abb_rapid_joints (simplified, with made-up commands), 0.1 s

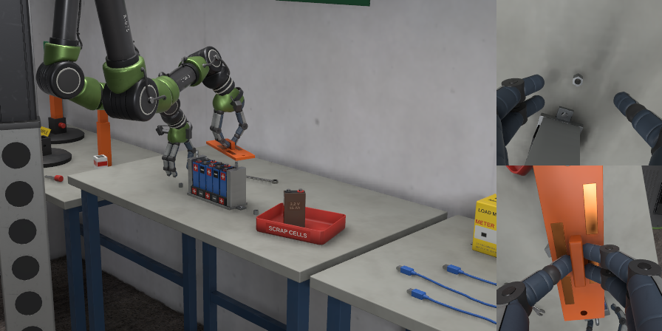R joints -46 8 95 -25 -71 -141, 452 98 205, 0 0 -100, -99 -15 0, 6, tips 0 -13 145, 12 10 146, -12 10 146. L joints 22 -18 97 -17 -42 -153, 369 359 61, 0 0 -100, 77 64 0, 70, tips 0 44 145, 12 -43 147, -12 -43 146. Torso joints 834. Base. Camera -117 -1840 708, 30 92 -27, 95 -31 0
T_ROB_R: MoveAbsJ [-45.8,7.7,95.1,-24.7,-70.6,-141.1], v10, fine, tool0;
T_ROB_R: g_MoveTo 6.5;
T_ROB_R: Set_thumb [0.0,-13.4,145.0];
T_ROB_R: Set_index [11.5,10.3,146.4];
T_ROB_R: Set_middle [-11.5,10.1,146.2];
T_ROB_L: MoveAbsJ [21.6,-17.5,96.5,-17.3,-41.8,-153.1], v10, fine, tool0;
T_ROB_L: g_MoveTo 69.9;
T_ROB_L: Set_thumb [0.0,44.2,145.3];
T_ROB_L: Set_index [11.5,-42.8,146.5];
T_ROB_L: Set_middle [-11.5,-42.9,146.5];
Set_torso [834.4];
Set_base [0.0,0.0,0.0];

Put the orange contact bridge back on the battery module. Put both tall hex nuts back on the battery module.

T_ROB_R: MoveAbsJ [-50.9,13.8,87.3,-22.8,-67.6,-144.2], v400, fine, tool0;
T_ROB_R: g_MoveTo 0.0;
T_ROB_R: Set_thumb [0.0,0.1,139.7];
T_ROB_R: Set_index [11.5,-2.5,140.7];
T_ROB_R: Set_middle [-11.5,-3.2,140.1];
T_ROB_L: MoveAbsJ [21.6,-17.2,94.5,-18.0,-39.9,-152.1], v80, fine, tool0;
T_ROB_L: g_MoveTo 70.3;
T_ROB_L: Set_thumb [0.0,44.4,145.3];
T_ROB_L: Set_index [11.5,-43.1,146.6];
T_ROB_L: Set_middle [-11.5,-43.2,146.5];
Set_base [0.1,0.0,0.0];
